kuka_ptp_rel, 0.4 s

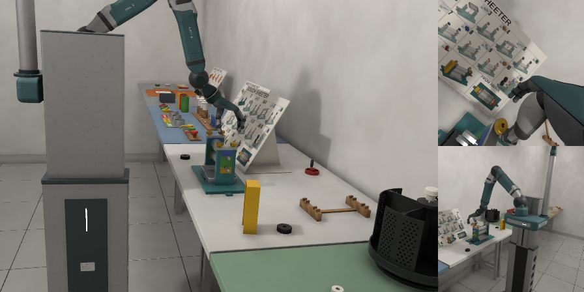R joints 87 42 123 -28 -1, 97 -516 1029, 0 -10 -99, 5 -99 10, 64, tips -1 6 122, 22 86 126, 4 86 125. Torso joints 849. Base. Camera -1452 -163 1389, 95 -19 -26, -18 -98 6

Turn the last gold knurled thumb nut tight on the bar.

PTP_REL {A1 1.10, A2 1.70, A3 -4.94, A4 3.39, A5 -0.24}
GRIP(60.3)
SET_thumb({thumb_x 9.3, thumb_y 0.4, thumb_z 0.1})
SET_base({forward 0.3, left 0.0, turn_left 0.11})
